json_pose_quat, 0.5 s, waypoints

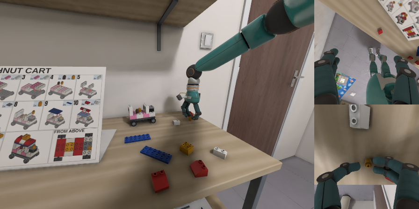R 411 -569 17, -1 1 -100, 89 -46 -1, 25, tips 0 -22 129, 12 21 131, -12 21 130. L 456 220 339, 0 0 -100, 0 -100 0, 126, tips 0 75 145, 12 -74 147, -12 -74 147. Base. Head -46 15. Camera 170 -67 237, 67 -69 -26, -72 -70 0
{"right": {"position": [0.411, -0.569, 0.017], "rotation": [0.005, -0.854, -0.521, 0.003], "gripper": 0.025, "thumb": [0.000, -0.022, 0.129], "index": [0.012, 0.021, 0.131], "middle": [-0.012, 0.021, 0.130]}, "left": {"position": [0.456, 0.220, 0.339], "rotation": [0.001, 1.000, 0.002, 0.000], "gripper": 0.126, "thumb": [0.000, 0.075, 0.145], "index": [0.012, -0.074, 0.147], "middle": [-0.012, -0.074, 0.147]}, "base": [0.000, 0.000, 0.000], "head": [-0.801, 0.268]}

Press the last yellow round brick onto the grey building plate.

{"right": {"position": [0.411, -0.569, 0.008], "rotation": [0.002, -0.856, -0.517, 0.002], "gripper": 0.026, "thumb": [0.000, -0.022, 0.128]}, "left": {"position": [0.456, 0.220, 0.342], "rotation": [0.001, 1.000, 0.002, 0.001]}, "head": [-0.799, 0.269]}
